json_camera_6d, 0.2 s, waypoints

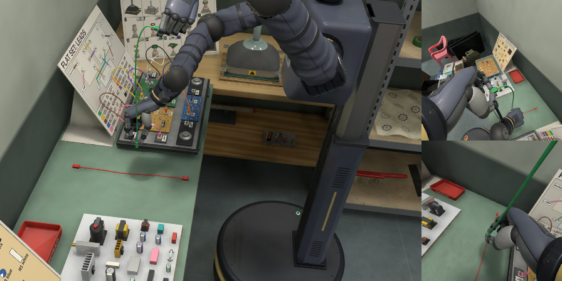R -222 -3 1464, -10 92 37, -99 -11 2, 0, tips 15 35 124, 16 54 125, 6 44 73, -10 40 65, -22 39 59. L -127 -266 1221, -48 64 60, 9 -65 76, 2, tips 18 -34 107, 18 -57 107, 7 -45 62, -10 -43 56, -22 -42 51. Base. Camera 1899, 7 -75 -65
{"right": {"position": [-0.222, -0.003, 1.464], "rotation": [-0.057, 0.370, -0.927, -0.994, -0.112, 0.016], "gripper": 0.000, "thumb": [0.015, 0.035, 0.124], "index": [0.016, 0.054, 0.125], "middle": [0.006, 0.044, 0.073], "ring": [-0.010, 0.040, 0.065], "little": [-0.022, 0.039, 0.059]}, "left": {"position": [-0.127, -0.266, 1.221], "rotation": [-0.871, -0.421, -0.255, 0.090, -0.646, 0.758], "gripper": 0.002, "thumb": [0.018, -0.034, 0.107], "index": [0.018, -0.057, 0.107], "middle": [0.007, -0.045, 0.062], "ring": [-0.010, -0.043, 0.056], "little": [-0.022, -0.042, 0.051]}, "base": [0.000, 0.000, 0.000]}

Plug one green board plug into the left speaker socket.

{"right": {"position": [-0.211, -0.009, 1.472], "rotation": [-0.057, 0.370, -0.927, -0.994, -0.112, 0.016], "gripper": 0.000, "thumb": [0.016, 0.045, 0.121], "index": [0.018, 0.045, 0.122], "middle": [0.006, 0.044, 0.070], "ring": [-0.010, 0.040, 0.062], "little": [-0.020, 0.039, 0.056]}, "left": {"position": [-0.125, -0.258, 1.233], "rotation": [-0.869, -0.444, -0.217, 0.144, -0.647, 0.749], "gripper": 0.000, "thumb": [0.018, -0.040, 0.104], "index": [0.019, -0.051, 0.104], "middle": [0.007, -0.045, 0.062], "ring": [-0.011, -0.043, 0.056], "little": [-0.021, -0.041, 0.051]}, "base": [0.000, 0.000, 0.000]}
